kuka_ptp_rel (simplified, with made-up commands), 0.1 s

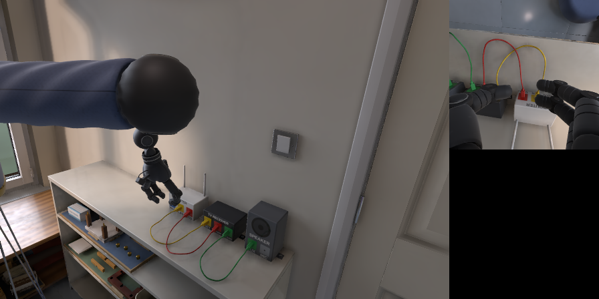R joints 105 66 -117 135 -74 -19 56, 575 -380 139, 23 -5 -97, -17 98 -10, 41, tips 0 -33 159, 15 31 160, -15 31 160. Torso joints 740. Camera 111 -1080 652, 69 64 -34, 69 -72 6

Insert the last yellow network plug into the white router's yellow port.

PTP_REL {A1 0.62, A2 1.27, A3 0.25, A4 1.66, A5 -0.95, A6 -1.03, A7 0.28}
GRIP(44.6)
